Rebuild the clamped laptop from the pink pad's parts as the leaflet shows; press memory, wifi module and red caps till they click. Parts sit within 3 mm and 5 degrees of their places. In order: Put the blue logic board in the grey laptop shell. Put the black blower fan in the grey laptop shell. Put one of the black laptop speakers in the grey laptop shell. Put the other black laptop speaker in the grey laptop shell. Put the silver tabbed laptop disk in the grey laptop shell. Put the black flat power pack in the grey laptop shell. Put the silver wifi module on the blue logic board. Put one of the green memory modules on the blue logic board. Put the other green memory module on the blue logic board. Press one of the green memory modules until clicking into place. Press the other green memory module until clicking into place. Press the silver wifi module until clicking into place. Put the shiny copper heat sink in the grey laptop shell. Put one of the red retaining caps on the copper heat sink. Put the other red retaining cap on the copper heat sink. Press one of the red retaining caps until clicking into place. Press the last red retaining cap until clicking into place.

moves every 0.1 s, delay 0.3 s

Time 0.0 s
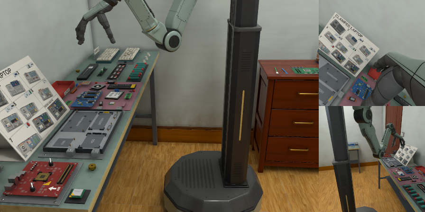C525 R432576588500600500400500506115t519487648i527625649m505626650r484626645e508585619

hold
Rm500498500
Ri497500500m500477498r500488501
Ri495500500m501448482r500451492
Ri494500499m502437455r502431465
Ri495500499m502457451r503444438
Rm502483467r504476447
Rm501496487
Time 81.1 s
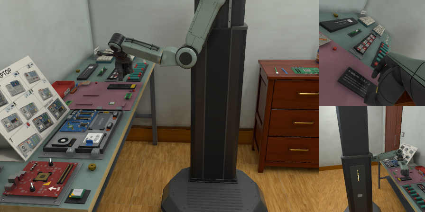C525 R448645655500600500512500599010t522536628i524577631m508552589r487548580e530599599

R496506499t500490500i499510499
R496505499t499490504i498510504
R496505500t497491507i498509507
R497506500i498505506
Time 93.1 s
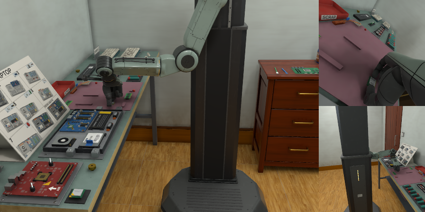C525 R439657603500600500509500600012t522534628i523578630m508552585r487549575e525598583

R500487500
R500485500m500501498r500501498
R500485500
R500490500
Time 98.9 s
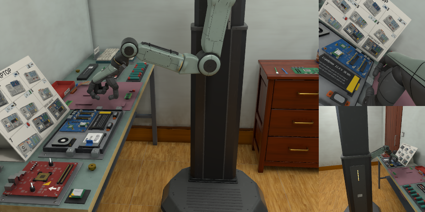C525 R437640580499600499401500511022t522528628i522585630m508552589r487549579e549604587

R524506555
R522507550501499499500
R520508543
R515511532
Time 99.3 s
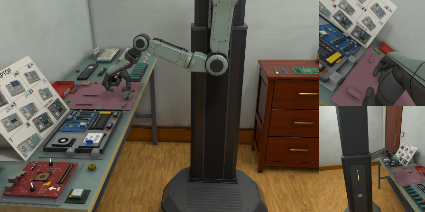C525 R447641602499600499401500511022t522528628i522585630m508552589r487549579e560605589

R510513522
R505509511501500500500
hold
R500501500
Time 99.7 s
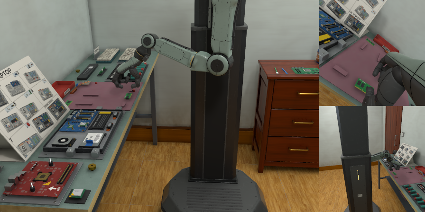C525 R456644621500600499401500510022t522528628i522585630m508552589r487549579e563605588

hold
R500501500
R499506497
R498512493
R498515492501499500500
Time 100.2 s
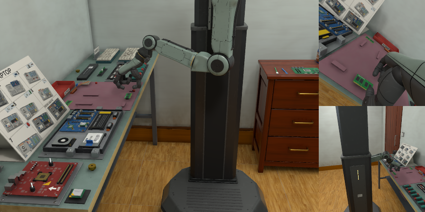C525 R458647624500600499401500510022t522528628i522585630m508552589r487549579e564605588

R499514495
R500511498
R499506499500500500500
R500504500
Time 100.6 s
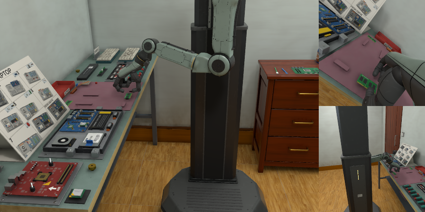C525 R457650622500600500401500510022t522528628i522585630m508552589r487549579e565605587

R500503500
hold
hold
hold
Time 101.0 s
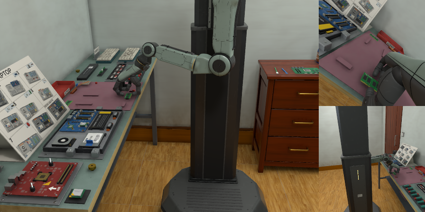C525 R457655621500600500400500509022t522528628i522585630m508552589r487549579e565605587

Rt500503500i500497500
Rt500505500i500495500
hold
Ri500495500
Ri500495500
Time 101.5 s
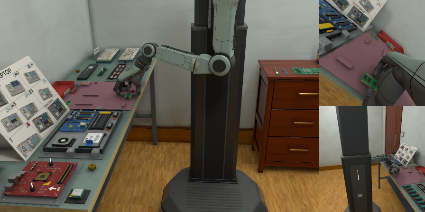C525 R457655621500600500400500509021t522528628i523584630m508552589r487549579e565605587

Rt500502500i501495500
Rt500503500i500495500
Rt500499500i500499500
Rt500501499i500498498m500500499r500500499
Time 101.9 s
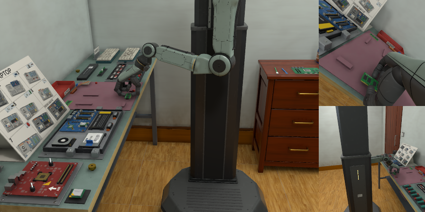C525 R457655621500600500400500509012t522533628i523577631m508552589r487549579e565605587

Rt501503499i501497498m500500496r500500496
R500499500t501504499i501497499
R500497500m500500496r500500496
R500493500i500496499m500500496r500500497
R500489500m500500496r500500497
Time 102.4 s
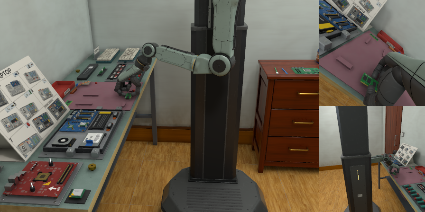C525 R457655621500600500400500509011t522534629i524575630m508552587r487549578e565605587

R500486500m500500496r500501497
R500484500
R500487500m500501497r500501498
hold
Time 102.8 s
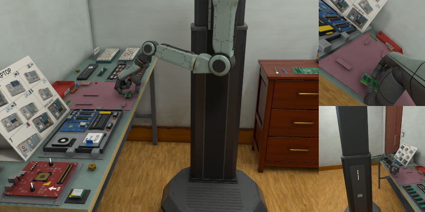C525 R457652621500600500400500509010t522535629i524575631m508553582r487549573e565605587

R500499500r500501498
hold
hold
R494493493500506500500
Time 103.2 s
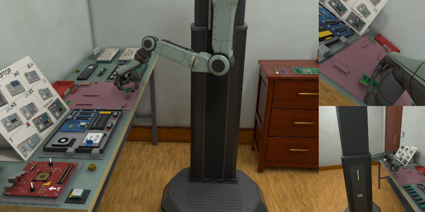C525 R457647621500600500400500509010t523535629i523575631m508553578r487550570e564605588

R489487486500513500500
R485488480500518500500
R482492476500521500500
R480494475500522500500
R480495475500522500500
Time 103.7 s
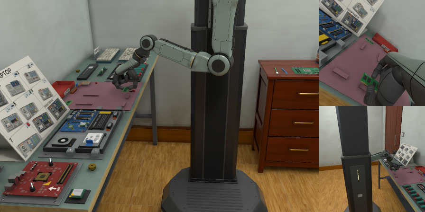C525 R455645619500600500401500516011t523535629i523575631m508554578r487551569e564605588

R480497474500523500500
R478498472500525501500
R477498470500527501500
R476499468499528500500
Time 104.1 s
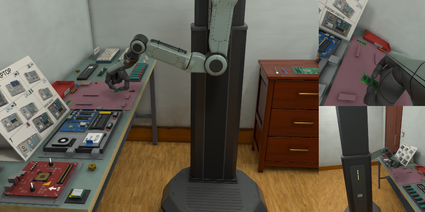C525 R446641607501600500413500550011t523535629i523575631m508554578r487551569e557605589

R475501467499529500500
R475503468500529500500
R476503469500527500500
R478503472500525500500
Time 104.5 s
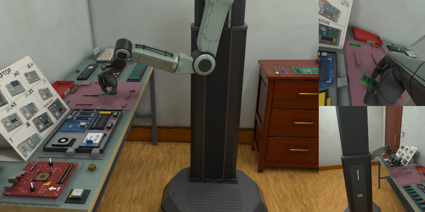C525 R437641596500600500435500576011t523535629i523575631m508554578r487551569e541603585

R480504475499523500500
R482506478499520500500
R484508480500518500500
R487510482500515500500
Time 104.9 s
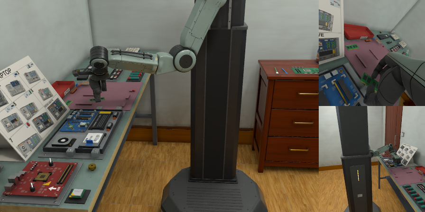C525 R425642581500600501478499597011t523535629i523575631m508554578r487551569e519594575

R491512488500511500500
R496514493499506500500
R499509497499503500500
hold
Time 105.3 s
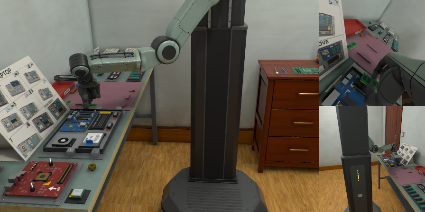C525 R418646572500600501506499600011t523535629i523575631m508554578r487551569e502582568

hold
hold
R500502500
R499504500501499500500
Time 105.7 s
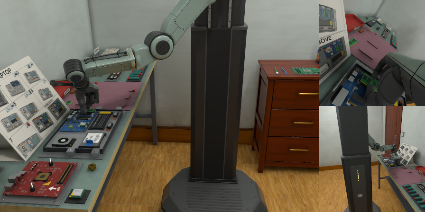C525 R417650570500600501512499599011t523535629i523575631m508554578r487551569e498578566

R499503500
R500503500
hold
R500502500
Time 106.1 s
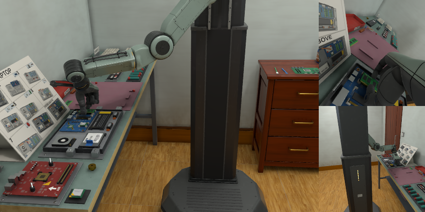C525 R416651570500600501511499599011t523535629i523575631m508554578r487551569e497578566

hold
hold
Rt499501499i500497499
R500501500t500501500i500499500
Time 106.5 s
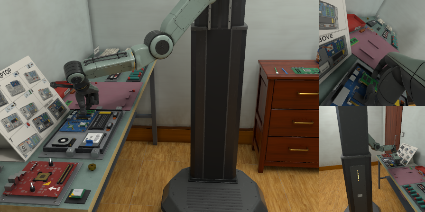C525 R416651570500600501511499599010t523535629i523576631m508554578r487551569e497578565

Rt500499500i500501500
hold
Rt500498500
Ri500502500
Rt500496500i499504500
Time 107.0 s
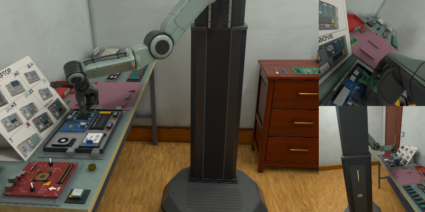C525 R416651570500600501511499599011t522535629i523576631m508554578r487551569e497578565

R501498500t500492501i499508500m500499503r500499503
R500490501t500491502m500499507r500499506
R499482502500498500500t500497500m500499508r500498507
R494479509499491500500t500502499m500500507r500499506
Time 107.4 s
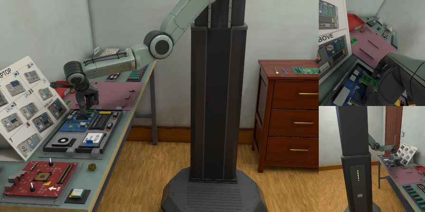C525 R416652570500600501511499599014t522532628i523578631m508554578r487551569e497578565

R488479517499482500500m500500505r500499504
R483483524499474500500r500500503
R480488528498469500500
R479492531498467500500
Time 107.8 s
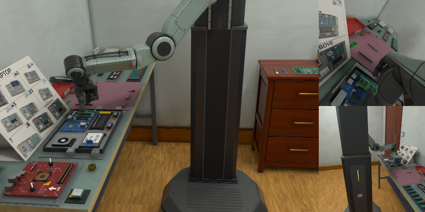C525 R415645572500600501505499600023t522526629i522585631m508552586r487549577e500580567

R479494531498467500500
R479497530499468500500
R479499529499468500500
R479500528498469500500
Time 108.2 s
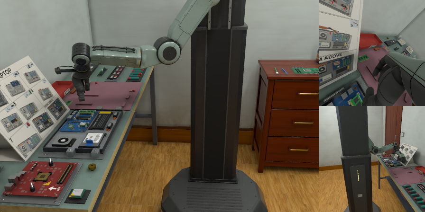C525 R407639584501600498462503592021t522528628i522585631m508552589r487549579e506587576

R480501527498471500500
R481502526499472499500
R482504524499473499500
R484507522499476500500
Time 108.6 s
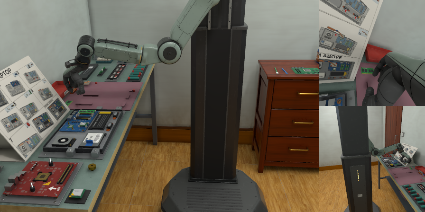C525 R398638596504600497423505564021t522528628i522585631m508552589r487549580e508589586

R487510517499481500500
R491510512499487500500
R496505506499494500500
hold
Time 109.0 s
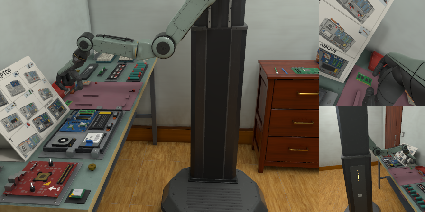C525 R392640606507600498406508532021t522528628i522585631m508552589r487549580e502585595

hold
hold
R500503497t500497500i500503499
R500506495t499494502i499506501
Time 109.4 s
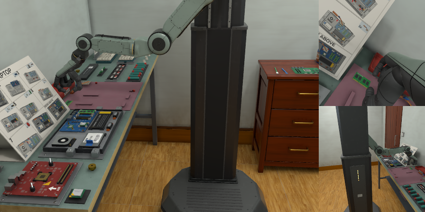C525 R389643611508600499402508516021t522528628i522585631m508552589r487549580e500582598

R501506494t496491508i498509507
R501505494t495490513i497509512
R501505495t498494510
R501506496t498497505i499503505
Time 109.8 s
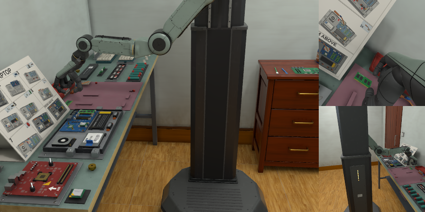C525 R389644610508600498402508516026t522525629i522588631m508552589r487549580e500583598

R500506497t500500501i500501502
R500506499
R500509500500499501500t502499500
R500512501
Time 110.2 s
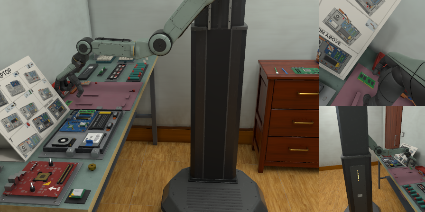C525 R389646608508600498402508516040t518516641i519597642m508552589r487549580e500583597

R501510501500500500500
R501506500
R505503499
R510501498
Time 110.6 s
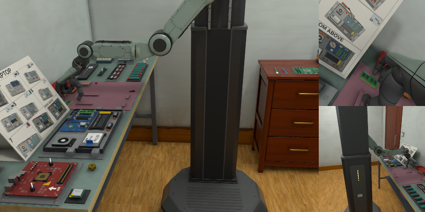C525 R389651607508600499401508515041t519515642i519598644m508552589r487549580e500583597

R514501498
R514501498t500499501
R508497499
R500493500
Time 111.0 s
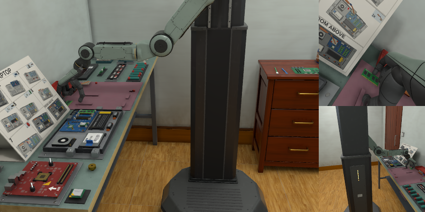C525 R390652607508600498402508516041t520515642i519598644m508552589r487549580e502584596

R494488505500500502500
R491487510501500504500
R489492514501500505500
R489498514501500505500
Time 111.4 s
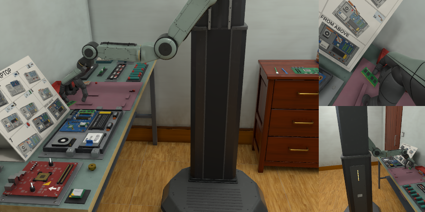C525 R394651606507600499402508516042t519514643i519598644m508552589r487549580e506587596

R493501509
R497501503
R500500500500500501500
hold
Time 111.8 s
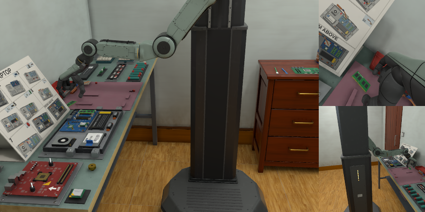C525 R389647612501600500401501516042t519514643i519598644m508552589r487549580e504586598

hold
R499494498500503500500t500502497i500498497
R499490496500506500500t501505491i501495492
R499492491500510500500t502508486i502492487
